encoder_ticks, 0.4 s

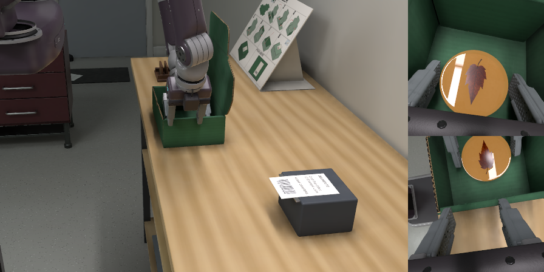R joints 4 46 29 93 63 30 25, 428 -117 85, -1 45 -89, 100 2 0, 61. L joints -6 70 20 79 87 45 15, 456 -11 23, 2 -71 -70, -100 -2 0, 94. Torso joints 859. Base. Camera 245 -1215 571, 19 88 -43, 98 -19 3
2098,2569,2374,3108,2764,2393,2329,61,1979,2845,2280,2945,3035,2559,2215,94,859,0,0,2048

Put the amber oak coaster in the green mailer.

2096,2571,2374,3107,2764,2390,2332,61,2015,2732,2287,3037,2990,2565,2228,94,859,0,0,2048
